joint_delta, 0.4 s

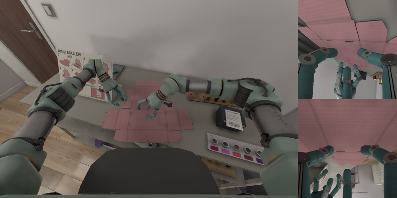R joints 77 27 -96 97 -106 58 81, 489 22 73, 0 53 -85, -87 42 26, 60, tips 0 -38 147, 33 19 146, -33 19 146. L joints 69 24 -65 44 -121 126 -10, 550 169 85, -40 -52 -76, 85 11 -52, 45, tips 0 31 147, 27 -15 147, -26 -15 146. Torso joints 384. Base. Head 0 49. Camera 106 1 616, 66 0 -76, 0 -100 0

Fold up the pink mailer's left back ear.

R500500500498502501497501t500500500i500500500m500500500 L435541632520536430820501t500501500i500500500m500500500 B500500500
